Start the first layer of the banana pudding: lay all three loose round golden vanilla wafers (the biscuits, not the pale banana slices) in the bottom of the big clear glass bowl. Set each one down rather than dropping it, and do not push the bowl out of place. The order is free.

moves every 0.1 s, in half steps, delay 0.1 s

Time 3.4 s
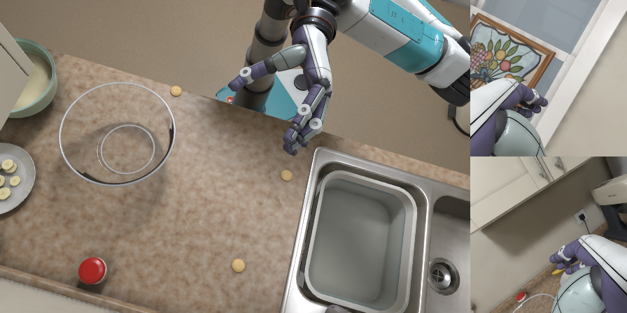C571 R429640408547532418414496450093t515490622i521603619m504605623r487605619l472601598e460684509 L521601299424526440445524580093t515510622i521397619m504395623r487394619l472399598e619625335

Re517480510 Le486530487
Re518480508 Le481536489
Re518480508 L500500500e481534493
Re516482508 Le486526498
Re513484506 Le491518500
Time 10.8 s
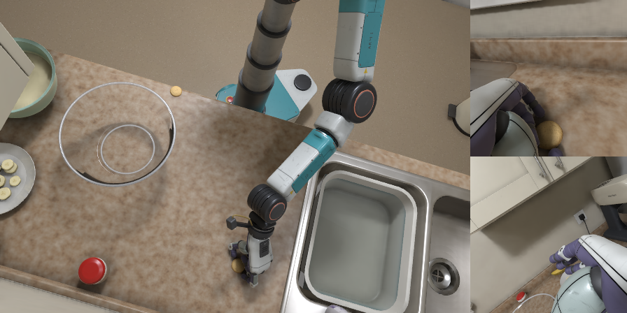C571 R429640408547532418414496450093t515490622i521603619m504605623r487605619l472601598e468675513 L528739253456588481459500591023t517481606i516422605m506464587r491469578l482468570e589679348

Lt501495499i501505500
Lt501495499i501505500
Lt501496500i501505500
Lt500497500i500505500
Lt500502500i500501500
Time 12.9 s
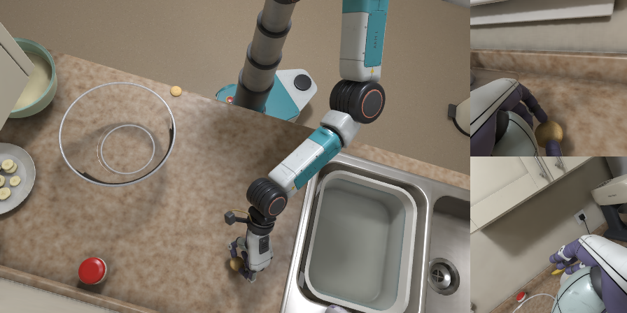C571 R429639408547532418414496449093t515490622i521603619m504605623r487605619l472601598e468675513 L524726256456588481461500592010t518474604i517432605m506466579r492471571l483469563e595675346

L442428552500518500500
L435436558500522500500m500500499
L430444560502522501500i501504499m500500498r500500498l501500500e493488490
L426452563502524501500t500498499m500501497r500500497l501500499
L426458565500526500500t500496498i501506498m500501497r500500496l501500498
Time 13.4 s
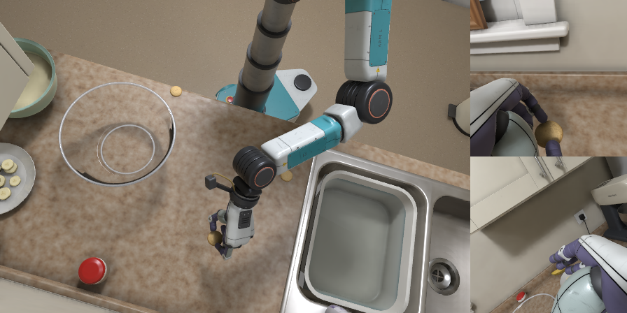C571 R429639408547532418414496449093t515490622i521603619m504605623r487605619l472601598e468675513 L509710270454588488476500597010t518474604i517432605m506466578r492471571l483469563e596673344

L424464568500528500500t499497499i500505498
L422468567502528501500t499498499i500504499
L421474569502528501500m500500501r499500499l500499501
L421480569500528500500m500499502r499500500l500499502
L420484571500528500500r499500501e456504499
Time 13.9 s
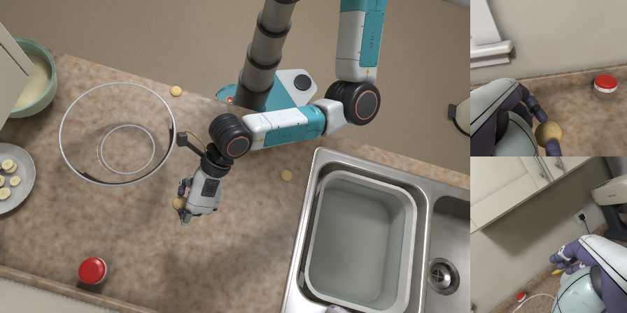C571 R429639408547532418414496450093t515490622i521603619m504605623r487605619l472601598e468675513 L488700289453588501501500600009t517474604i517432606m506467575r492471568l483469561e587674344

L420490571501528498500e452502499
L420496571500526496500
L418502572499524493500
L418508572497522492500
L420514571497520492500
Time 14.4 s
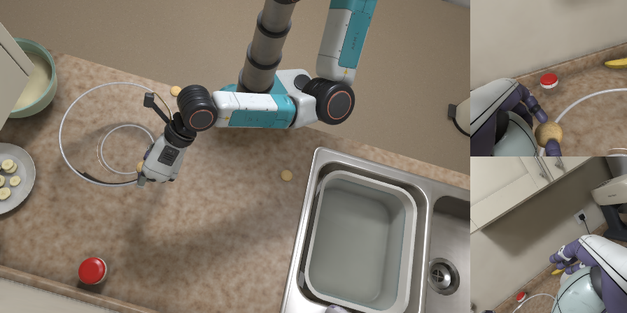C571 R429639408547532418414496450093t515490622i521603619m504605623r487605619l472601598e468675513 L464699311458590512528500596009t517473604i517432606m506466577r492471570l482469562e568676346

L423524570497518492500
L425534566497516492500
L433544557497510492500e438506528
L447550548496502494500e449506529
L465548532497500496500
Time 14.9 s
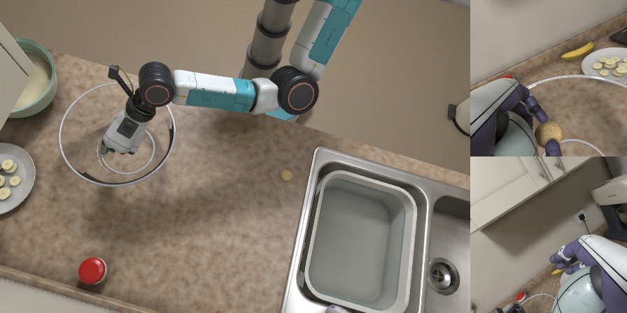C571 R429640408547532418414496450093t515490622i521603619m504605623r487605619l472601598e468675513 L446707327467593515541499591009t517473604i517432606m506466577r492471570l482469562e553678352

L480536519
L494520508
hold
hold
hold
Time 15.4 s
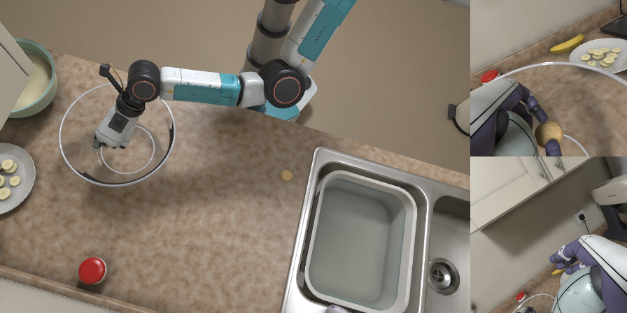C571 R429639408547532418414496450093t515490622i521603619m504605623r487605619l472601598e468675513 L440715333469594514541500591009t517473604i517432606m506466577r492471570l482469562e548680357

hold
L499516497499500497500
L498534495498500495500
L495554496496498489500
L494564495494498489500
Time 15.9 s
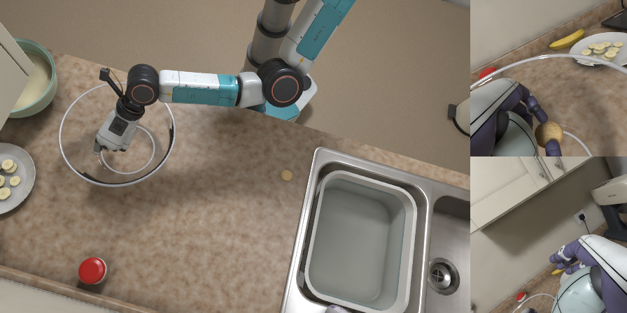C571 R429639408547532418414496450093t515490622i521603619m504605623r487605619l472601598e468675513 L440720331472595513540500591009t517473604i517432606m506466577r492471570l482469562e547680358

L496562494495500491500
L500552496
L501538498
L500526500
L500516500
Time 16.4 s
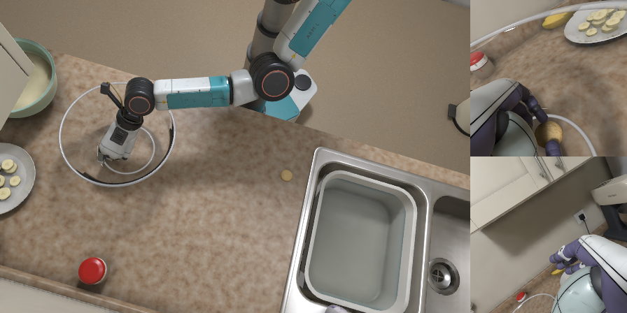C571 R429639408547532418414496450093t515490622i521603619m504605623r487605619l472601598e468675513 L440735330477597511540500592009t517473604i517432606m506466577r492471570l482469562e543681362

L502510501
L502504501
Lt501498500i501502499m500500501l501500502
L500500500i500502499
hold
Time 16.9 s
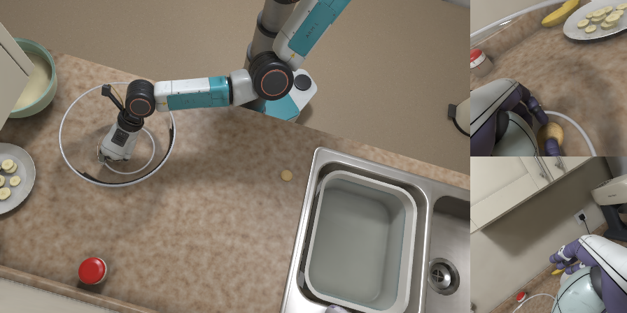C571 R429639408547532418414496450093t515490622i521603619m504605623r487605619l472601598e468675513 L440737330477597510540500592006t517471603i518435604m506466577r492471570l482469563e542681363

Lt500498500m500500501
Lt500501500i500499500m500499503r500499501l501500502
Lt499505502i499494501m500499505r500499503l500500504
Lt498506501i498490501m500498507l500500505
Lt498507501i499491501m500498507r500499503l500500505
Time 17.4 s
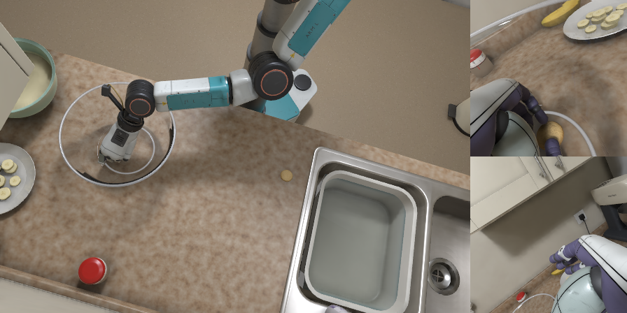C571 R429639408547532418414496450093t515490622i521603619m504605623r487605619l472601598e468675513 L440737330477597510540500592009t518473604i518433604m507466581r492470573l482469565e542681363

Lt499506501m500499503r500499503
Lt500503500m500499502r500499503l501499502
Ll501499502
Lr500500502
Ll500499501
Ll500499501
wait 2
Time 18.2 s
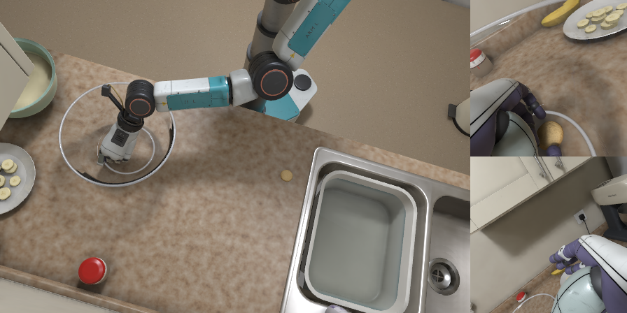C571 R429639408547532418414496450093t515490622i521603619m504605623r487605619l472601598e468675513 L440737330477597510540500592019t516479605i517426605m507464586r492469579l482468570e542681363

L502480501t500503501i499496500
L504458500t500504502i499495500
L512434499e518490475
L521416499e526486468
L536406499t500501500e538488462
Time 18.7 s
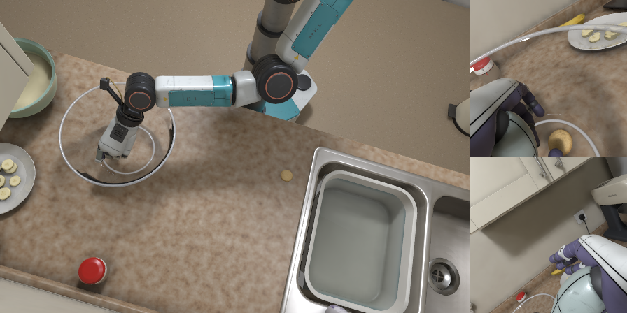C571 R429639408547532418414496449093t515490622i521603619m504605623r487605619l472601598e468675513 L441726330476597510540500592025t516482606i516421605m507464586r492469579l482468570e544681360

L554408499502498501500e551492462
L572418496503494504500
L584426495504490506500
L595442496503484508500
L602456495503476508500
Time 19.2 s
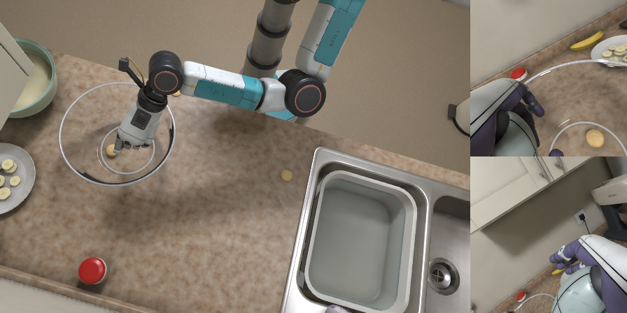C571 R429639408547532418414496449093t515490622i521603619m504605623r487605619l472601598e468675513 L459704329472596510534500594025t516483606i516421605m507464586r492469579l482468570e559679351

L608468495503470508500
L610476496504468511500e592500492
L611486495502466510500
L611494495502464510500
L608502495501462507500
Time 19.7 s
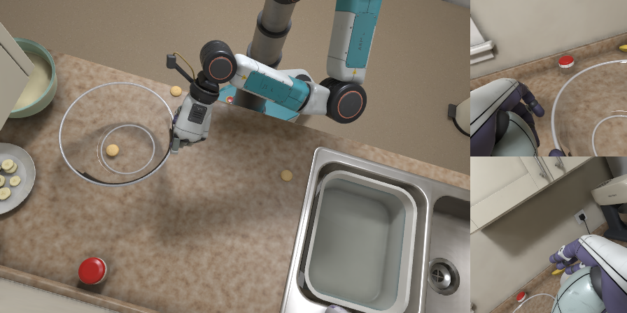C571 R429639408547532418414496449093t515490622i521603619m504605623r487605619l472601598e468675513 L488697327461592502506500600025t516483606i516421605m507464586r492469579l482468570e584680348

L605506496499460506500
L604510496499460506500e577496520
L603516493500462504500e576494522
L603520493499462502500e570496526
L604524496500460500500e566498533
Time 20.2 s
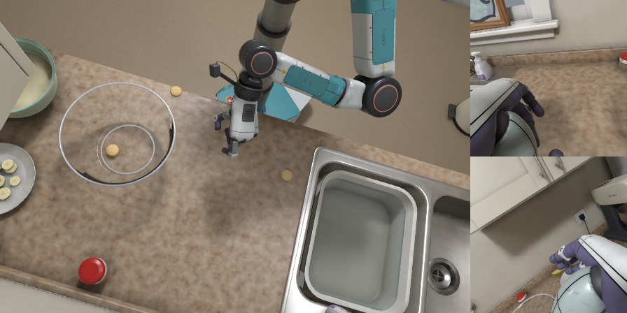C571 R429640408547532418414496449093t515490622i521603619m504605623r487605619l472601598e468675513 L516699325457590488472500596025t516483606i516421605m507464586r492469579l482468570e606679353

L605528496501460498500e565498539
L606534495501460498500e566496544
L606540495500462500500e566496548
L605544494498466499500e565496555
L601550497499470497500e561494559
